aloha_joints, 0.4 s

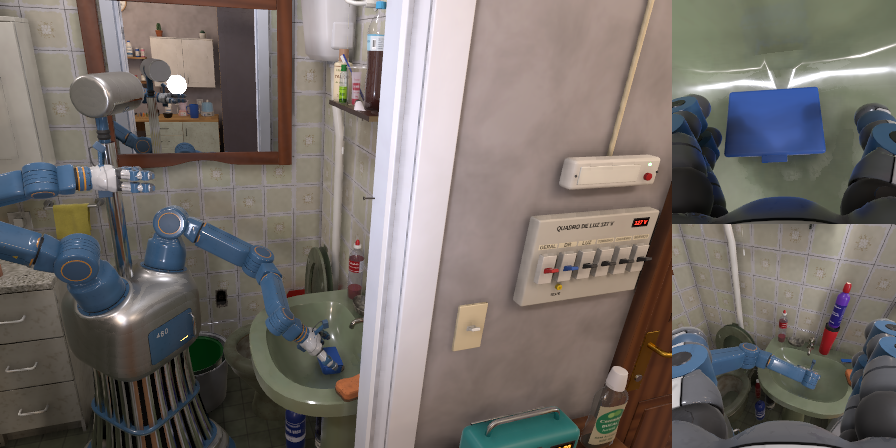R joints -49 -49 -18 133 29 35 31, 243 -96 1370, 47 88 -7, 89 -46 4, 115, tips 0 -72 116, 15 70 117, -15 70 117. L joints 38 103 70 76 19 -87 4, 645 229 757, 50 54 -68, 69 -72 -6, 109, tips 0 67 116, 15 -65 118, -15 -65 118. Torso joints 173. Camera 1213 -850 1701, -43 83 -37, 88 47 4
[0.666, 1.798, 1.215, 1.330, 0.340, -1.513, 0.064, 0.95, 0.000, 0.067, 0.116, 0.015, -0.065, 0.118, -0.015, -0.065, 0.118, -0.847, -0.851, -0.322, 2.323, 0.500, 0.616, 0.547, 1.00, 0.000, -0.072, 0.116, 0.015, 0.070, 0.117, -0.015, 0.070, 0.117, 0.173]

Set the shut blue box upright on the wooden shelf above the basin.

[0.691, 1.820, 1.172, 1.326, 0.315, -1.494, 0.085, 0.96, 0.000, 0.067, 0.116, 0.015, -0.065, 0.118, -0.016, -0.065, 0.118, -0.847, -0.851, -0.322, 2.323, 0.500, 0.616, 0.547, 1.00, 0.000, -0.072, 0.116, 0.015, 0.070, 0.117, -0.015, 0.070, 0.117, 0.173]
